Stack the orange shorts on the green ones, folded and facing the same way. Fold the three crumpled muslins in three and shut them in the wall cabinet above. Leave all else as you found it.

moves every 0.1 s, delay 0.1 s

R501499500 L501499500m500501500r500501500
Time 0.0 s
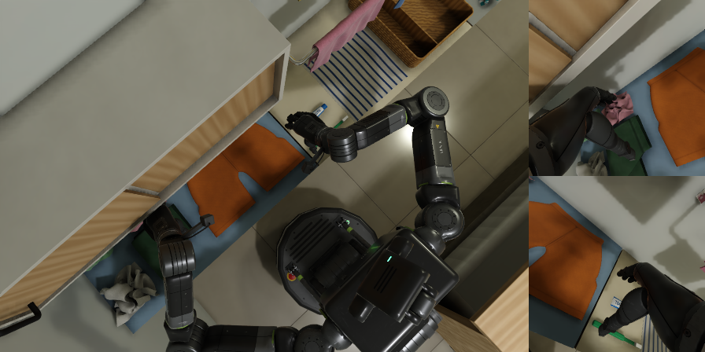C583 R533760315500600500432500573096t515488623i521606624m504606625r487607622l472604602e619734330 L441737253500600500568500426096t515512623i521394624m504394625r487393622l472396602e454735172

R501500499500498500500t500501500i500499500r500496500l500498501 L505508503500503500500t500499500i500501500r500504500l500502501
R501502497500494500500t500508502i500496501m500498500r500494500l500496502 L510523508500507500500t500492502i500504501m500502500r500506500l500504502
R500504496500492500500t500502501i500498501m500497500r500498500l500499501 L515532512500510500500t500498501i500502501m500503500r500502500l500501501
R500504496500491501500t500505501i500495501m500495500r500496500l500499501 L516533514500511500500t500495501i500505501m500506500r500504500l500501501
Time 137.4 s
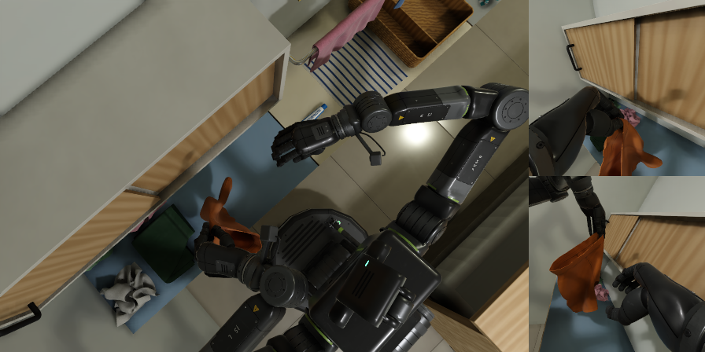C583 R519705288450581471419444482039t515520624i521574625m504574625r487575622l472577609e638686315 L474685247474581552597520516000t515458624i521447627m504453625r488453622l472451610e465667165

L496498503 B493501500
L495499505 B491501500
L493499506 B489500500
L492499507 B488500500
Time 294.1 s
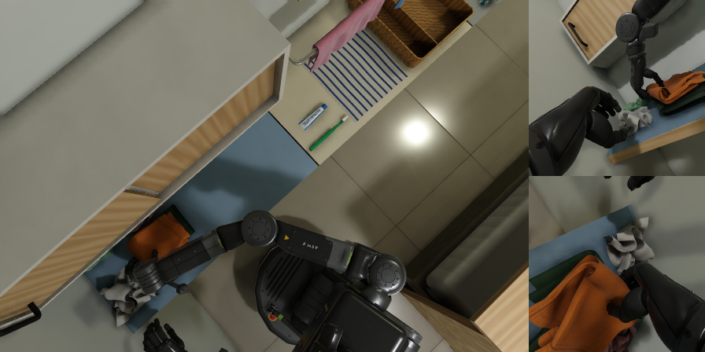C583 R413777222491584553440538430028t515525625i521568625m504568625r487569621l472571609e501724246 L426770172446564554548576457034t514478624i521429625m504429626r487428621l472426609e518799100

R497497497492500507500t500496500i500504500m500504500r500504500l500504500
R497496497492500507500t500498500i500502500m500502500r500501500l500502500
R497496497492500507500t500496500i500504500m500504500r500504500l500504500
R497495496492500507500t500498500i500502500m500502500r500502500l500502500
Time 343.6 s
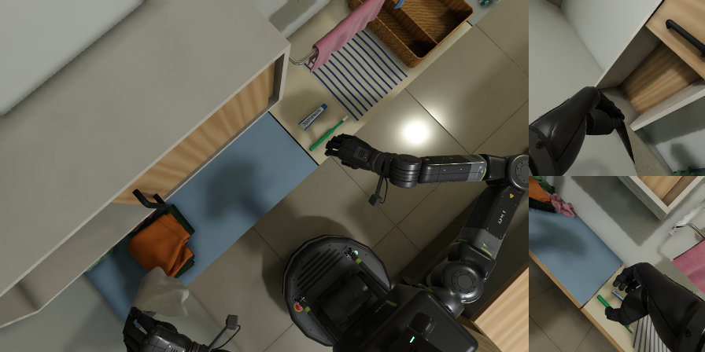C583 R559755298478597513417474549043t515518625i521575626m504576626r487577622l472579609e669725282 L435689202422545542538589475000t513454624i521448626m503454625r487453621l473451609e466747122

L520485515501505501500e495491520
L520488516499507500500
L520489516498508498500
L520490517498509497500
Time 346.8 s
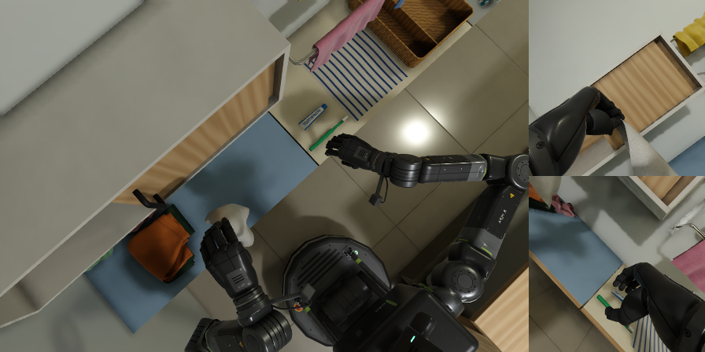C583 R559755299478597513417474549043t515518625i521575626m504576626r487577622l472579609e669724282 L483675249465564568529577443000t513454624i521449626m502454625r487453621l473451609e468725174

hold
hold
hold
hold
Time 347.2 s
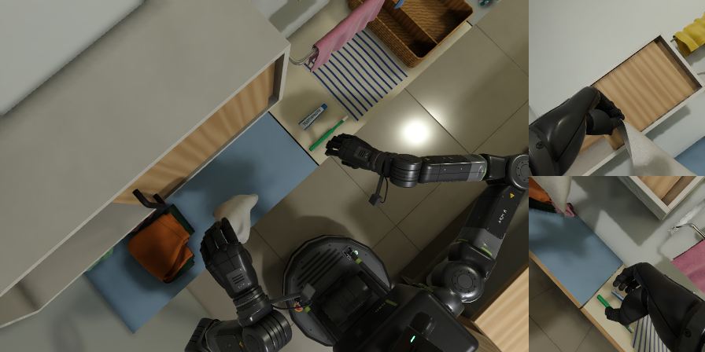C583 R559755299478597513417474549043t515518625i521575626m504576626r487577622l472579609e669724282 L483675249465564568529577443000t513454624i521449626m502454625r487453621l473451609e468725174

hold
hold
hold
hold
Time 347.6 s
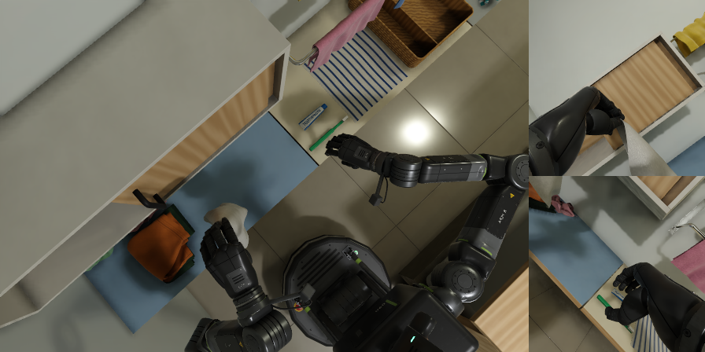C583 R559755299478597513417474549043t515518625i521575626m504576626r487577622l472579609e669724282 L483675249465564568529577443000t513454624i521449626m502454625r487453621l473451609e468725174

hold
hold
hold
hold
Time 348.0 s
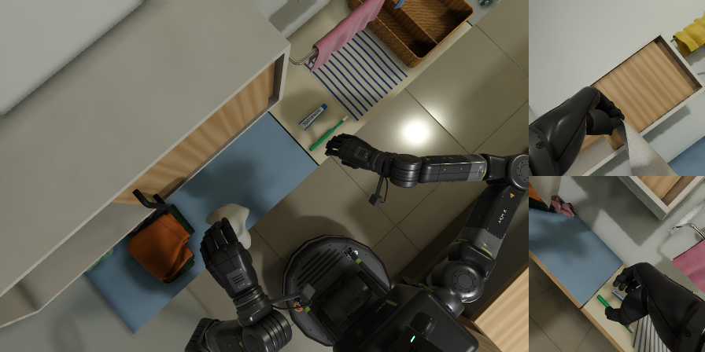C583 R559755299478597513417474549043t515518625i521575626m504576626r487577622l472579609e669724282 L483675249465564568529577443000t513454624i521449626m502454625r487453621l473451609e468725174

hold
hold
hold
hold
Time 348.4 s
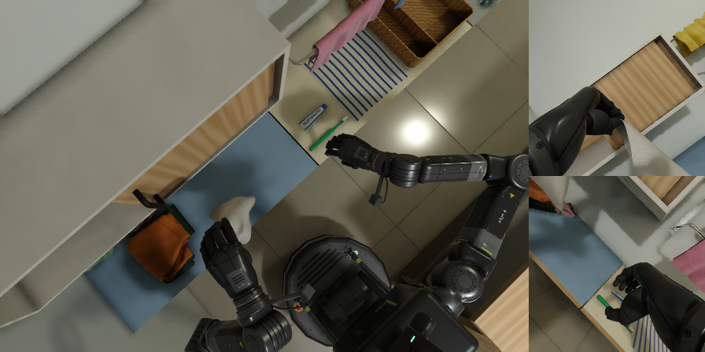C583 R559755299478597513417474549043t515518625i521575626m504576626r487577622l472579609e669724282 L483675249465564568529577443000t513454624i521449626m502454625r487453621l473451609e468725174

hold
hold
hold
hold
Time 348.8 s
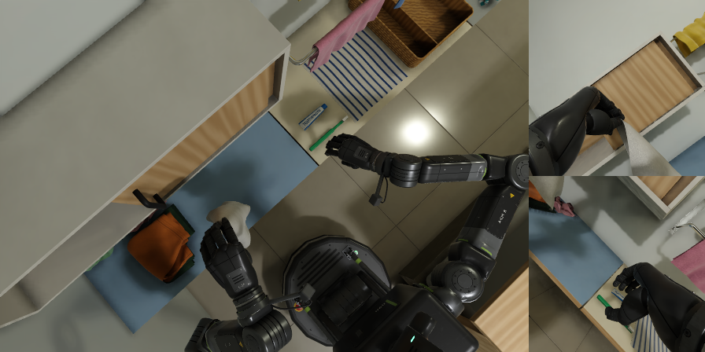C583 R559755299478597513417474549043t515518625i521575626m504576626r487577622l472579609e669724282 L483675249465564568529577443000t513454624i521449626m502454625r487453621l473451609e468725174

hold
hold
hold
hold
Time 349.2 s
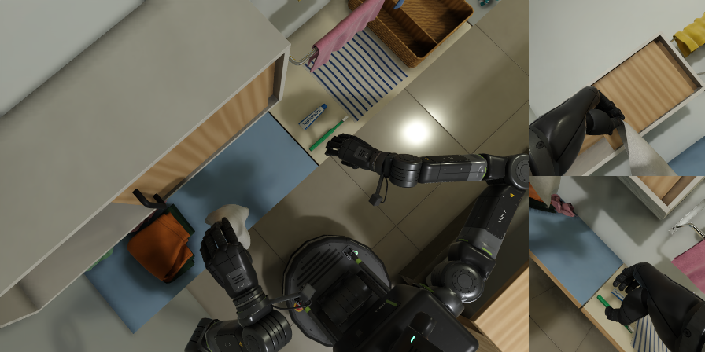C583 R559755299478597513417474549043t515518625i521575626m504576626r487577622l472579609e669724282 L483675249465564568529577443000t513454624i521449626m502454625r487453621l473451609e468725174

hold
hold
hold
hold
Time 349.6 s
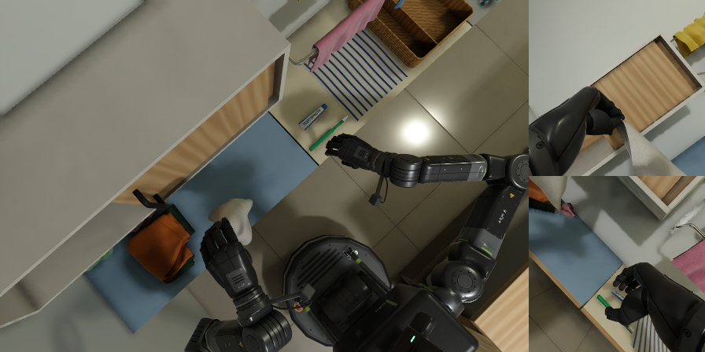C583 R559755299478597513417474549043t515518625i521575626m504576626r487577622l472579609e669724282 L483675249465564568529577443000t513454624i521449626m502454625r487453621l473451609e468725174

hold
hold
hold
hold
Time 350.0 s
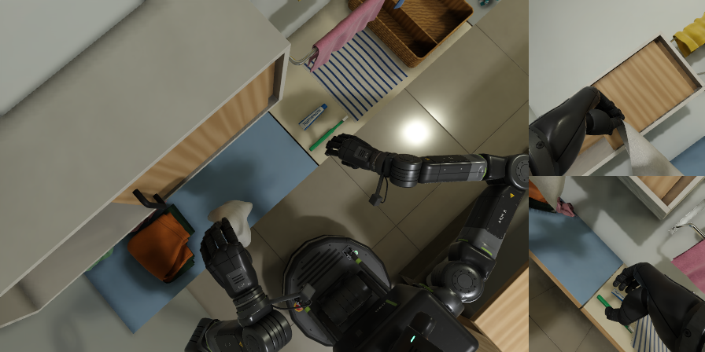C583 R559755299478597513417474549043t515518625i521575626m504576626r487577622l472579609e669724282 L483675249465564568529577443000t513454624i521449626m502454625r487453621l473451609e468725174

hold
hold
hold
hold
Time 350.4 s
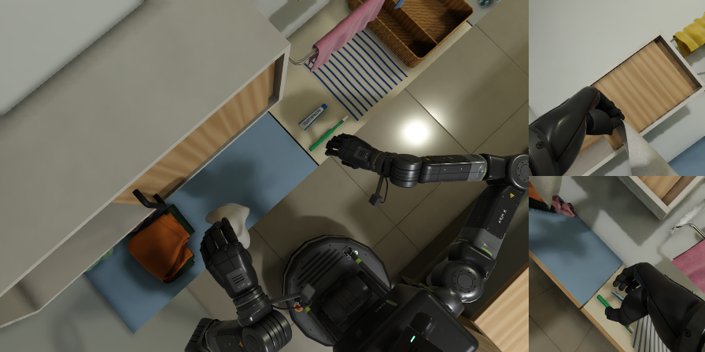C583 R559755299478597513417474549043t515518625i521575626m504576626r487577622l472579609e669724282 L483675249465564568529577443000t513454624i521449626m502454625r487453621l473451609e468725174

hold
hold
hold
hold
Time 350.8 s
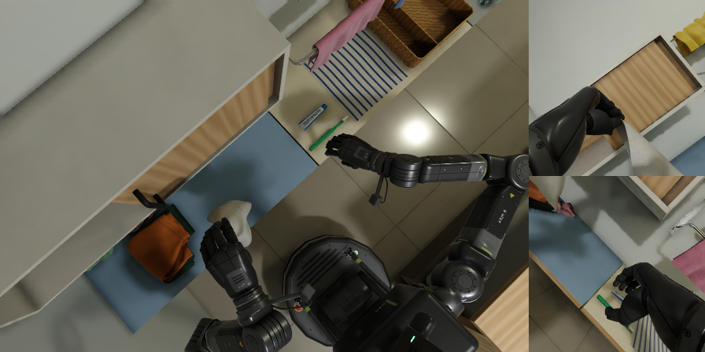C583 R559755299478597513417474549043t515518625i521575626m504576626r487577622l472579609e669724282 L483675249465564568529577443000t513454624i521449626m502454625r487453621l473451609e468725174

hold
hold
hold
hold
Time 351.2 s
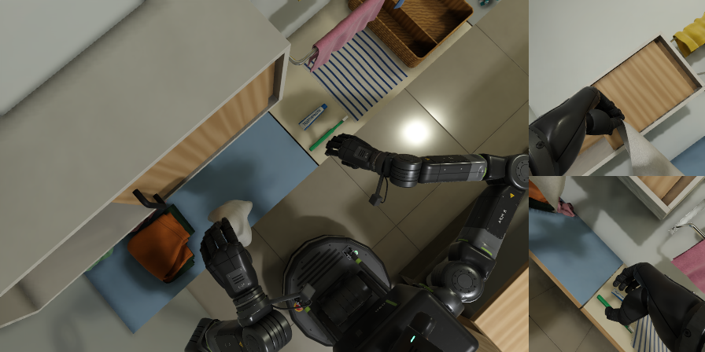C583 R559755299478597513417474549043t515518625i521575626m504576626r487577622l472579609e669724282 L483675249465564568529577443000t513454624i521449626m502454625r487453621l473451609e468725174

hold
hold
hold
hold
